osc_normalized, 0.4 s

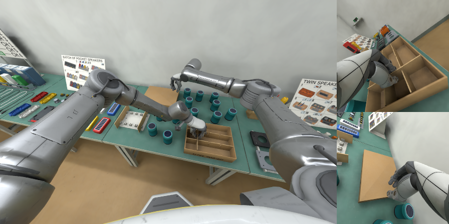R 801 -159 151, 0 0 -100, 82 57 0, 17, tips 16 34 134, 25 67 135, 7 67 136, -11 43 71. L 458 -237 53, -3 -12 -99, 31 94 -13, 3, tips 17 -40 134, 26 -58 136, 8 -59 136, -11 -46 60. Base. Camera 136 -13 657, 66 -9 -74, -14 -99 0

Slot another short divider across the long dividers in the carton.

[0.000, 0.000, 0.000, 0.000, 0.000, 0.000, 0.67, 0.000, 0.000, 0.000, 0.000, 0.000, 0.000, 0.000, 0.000, 0.000, 0.000, 0.000, 0.000, 0.046, 0.094, 0.330, 0.000, 0.000, 0.000, 0.65, -0.007, 0.036, 0.000, 0.000, -0.046, 0.000, -0.006, -0.046, 0.000, 0.000, 0.013, 0.056, 0.000, 0.000, 0.000]
